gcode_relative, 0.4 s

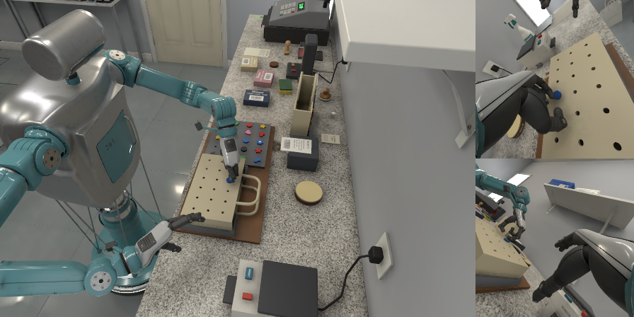R 490 -316 154, 58 52 -63, 45 45 77, 96, tips 15 -12 123, 21 106 124, 4 106 125. L 548 -39 93, -2 4 -100, -47 88 4, 13, tips 17 -27 106, 18 -67 108, 6 -44 73. Base. Camera 688 -697 859, -12 69 -72, 99 17 0

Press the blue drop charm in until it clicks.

T2 G91 G1 X-0.5 Y0.9 Z-21.8 A0.0 B0.0 C0.0 S12.9
T2 M100 (middle) 0.0 0.3 0.9
